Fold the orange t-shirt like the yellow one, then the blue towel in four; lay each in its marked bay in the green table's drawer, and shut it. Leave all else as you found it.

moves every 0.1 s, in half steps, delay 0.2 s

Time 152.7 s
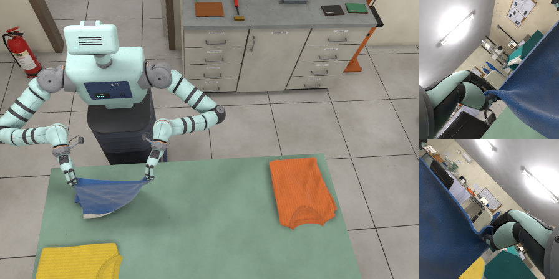C561 R383791362520582446528443423000t513538602i517549605m503548604e297791416 L458791369491582444514557581000t514463602i519449606m503456603e526793450

R496464500494500497500 L498464500494500501500
R494456499492500497500 L498456500492500501500
R492450499490500497500 L498450500490500501500
R492442499488500497500 L498442500488500503500
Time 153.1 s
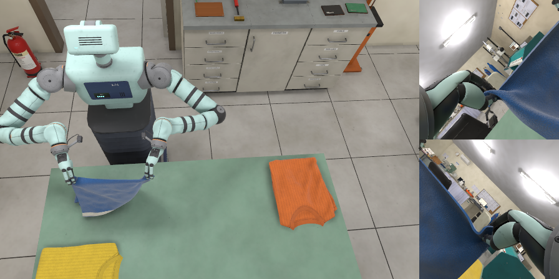C561 R383785362521580443527439425000t513538602i517549605m503548604e297789415 L458785369490580440514560578000t514463602i519449606m503456603e526791448

R494438497488500495500e494470495 L498438498488500503500
R494434497488500495500 L498432498486500503500
R492430499486500495500 L498430500486500503500
R492426499484500494500 L498428500486500503500
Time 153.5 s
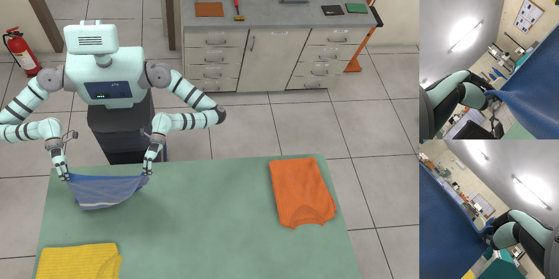C561 R382772361524574437525432431000t513538602i517549605m503548604e296782414 L457772367488573433513568572000t514463602i519449606m503456603e526786445

R492424497484500494500 L496422498484500502500
R492422497486500497500 L496422498486500503500
R492422497486500497500 L498422498486500503500
R492422499486500495500 L498422500486500503500
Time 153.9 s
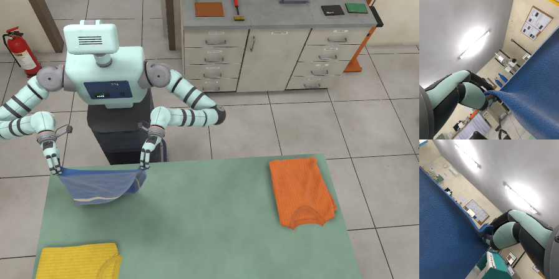C561 R380755359526566429523424439000t513538602i517549605m503548604e296776413 L457755366487566426511575565000t514462602i519449606m503456603e524780441

R492422499488500495500e501464494 L498422500488500503500
R494424499488500495500 L498424500488500501500
R494428499488500495500 L496428500488500501500
R494432499488500497500 L498432500488500503500
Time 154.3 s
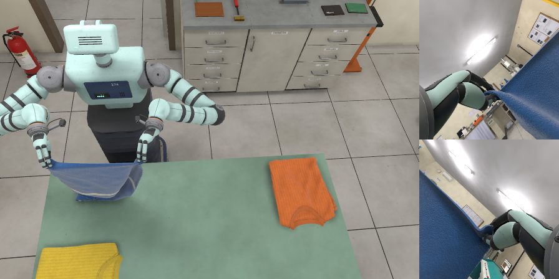C561 R379738358528558424520419446000t513538602i517548605m503548604e296768411 L456738365486558420510581557000t514462602i519449606m503456603e523773436

R494436499488500497500 L498436500488500503500
R496442500490500497500 L498440502490500501500
R496446500490500497500 L498446502490500501500
R496452502492500497500 L498454502492500501500
